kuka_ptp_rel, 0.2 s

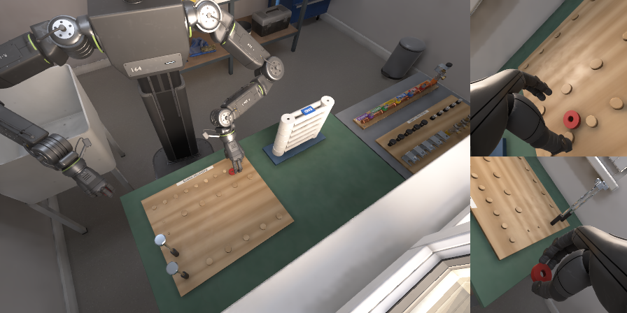R joints 56 79 -81 121 61 -36 16, 434 -268 932, 0 0 -100, 82 57 0, 23, tips 12 17 104, 20 52 105, 5 53 105, -9 36 47, -18 36 43. L joints 29 50 -66 121 9 -79 80, 432 180 851, 1 0 -100, -98 -19 -1, 65, tips 12 0 105, 20 -78 106, 5 -78 105, -8 -34 55, -18 -33 50. Torso joints 790. Base. Camera 875 8 1642, -50 21 -84, 35 94 2

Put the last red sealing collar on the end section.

R: PTP_REL {A1 0.45, A2 -1.54, A3 0.46, A4 0.49, A5 -0.89, A6 -1.68, A7 1.42}
R: GRIP(8.0)
L: PTP_REL {A1 -0.17, A2 0.01, A3 0.07, A4 -0.34, A5 -0.09, A6 0.78, A7 0.21}
L: GRIP(57.4)
L: SET_thumb({thumb_x -0.1, thumb_y -4.2, thumb_z 0.0})
L: SET_index({index_x 0.0, index_y 4.0, index_z 0.0})
L: SET_middle({middle_x 0.0, middle_y 5.4, middle_z 0.1})
